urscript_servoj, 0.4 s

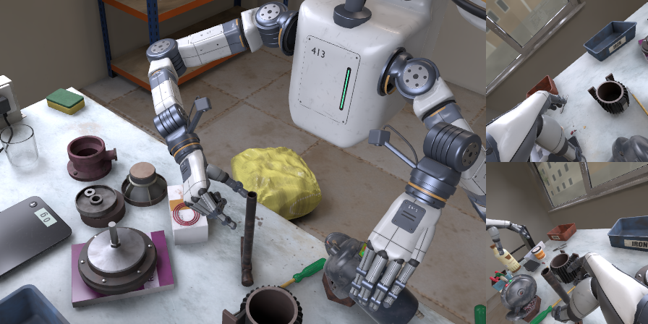R joints 62 45 -71 102 -76 32 -147, 439 34 178, -34 78 -52, 92 40 0, 49, tips 15 3 124, 15 91 126, 6 44 74, -10 40 66, -21 39 60. L joints 40 58 -4 111 60 -101 20, 446 327 246, 0 0 -100, -100 0 0, 96, tips 15 12 123, 21 -106 124, 4 -106 125, -13 -107 122, -28 -104 102. Torso joints 506. Camera 979 464 874, -60 -47 -64, -64 76 5
servoj([1.0754, 0.7915, -1.2455, 1.7831, -1.3317, 0.5617, -2.5710]) # right
rq_move(124) # right
set_thumb([0.015, 0.003, 0.124]) # right
set_index([0.015, 0.091, 0.126]) # right
set_middle([0.006, 0.044, 0.074]) # right
set_ring([-0.010, 0.040, 0.066]) # right
set_little([-0.021, 0.039, 0.060]) # right
servoj([0.7031, 1.0143, -0.0637, 1.9360, 1.0467, -1.7629, 0.3481]) # left
rq_move(0) # left
set_thumb([0.015, 0.012, 0.123]) # left
set_index([0.021, -0.106, 0.124]) # left
set_middle([0.004, -0.106, 0.125]) # left
set_ring([-0.013, -0.107, 0.122]) # left
set_little([-0.028, -0.104, 0.102]) # left
set_torso([0.506])

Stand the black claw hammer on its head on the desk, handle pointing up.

servoj([1.1056, 0.9131, -1.1003, 1.7490, -1.1285, 0.7522, -2.7037]) # right
set_index([0.015, 0.091, 0.125]) # right
set_little([-0.021, 0.039, 0.059]) # right
